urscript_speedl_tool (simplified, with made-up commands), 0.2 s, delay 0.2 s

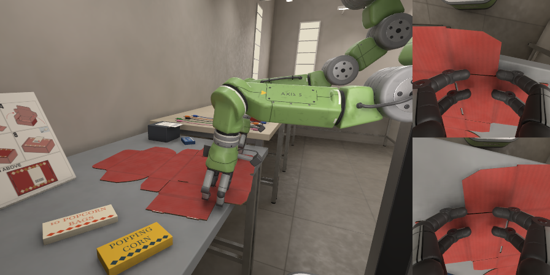R 120 294 864, -16 98 -9, -24 -12 -96, 38, tips 18 -29 133, 18 25 130, -18 25 131, -18 -25 131. L 33 293 542, -10 98 16, -28 13 -95, 40, tips 18 30 133, 18 -25 131, -18 -25 130, -18 25 131. Base. Camera 300, 1 25 97, 100 -2 0

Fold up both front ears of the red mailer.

right: speedl(in_tool([-0.008, 0.065, -0.086, -0.12, -0.01, 0.00]), a=5)
right: rq_move(202)
right: set_thumb([0.000, 0.009, -0.006])
right: set_index([0.000, 0.000, 0.000])
right: set_middle([0.000, 0.000, 0.000])
right: set_ring([0.000, 0.000, 0.000])
left: speedl(in_tool([-0.010, -0.063, -0.086, 0.06, 0.02, 0.00]), a=5)
left: rq_move(204)
left: set_thumb([0.000, -0.008, -0.007])
left: set_index([0.000, 0.000, 0.000])
left: set_middle([0.000, 0.000, 0.000])
left: set_ring([0.000, 0.000, 0.000])
set_base([0.000, 0.000, 0.00])
